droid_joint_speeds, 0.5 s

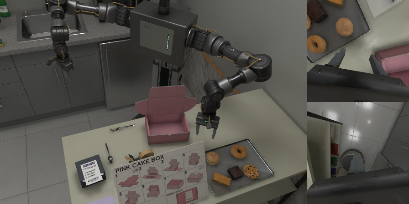R joints 115 55 -122 110 -75 10 -22, 472 -412 172, 0 0 -100, -28 -96 0, 0. L joints 115 63 -133 120 -69 -9 -32, 429 463 117, 11 11 -99, 11 -99 -10, 73. Torso joints 792. Base. Camera 1314 553 1194, -64 -29 -71, -46 89 5

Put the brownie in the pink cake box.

[-0.02, -0.03, 0.01, -0.03, 0.01, 0.01, -0.02, 1.00, 0.05, 0.15, -0.01, 0.06, -0.07, -0.03, -0.01, 0.33, 0.000, 0.000, 0.000, -0.064]
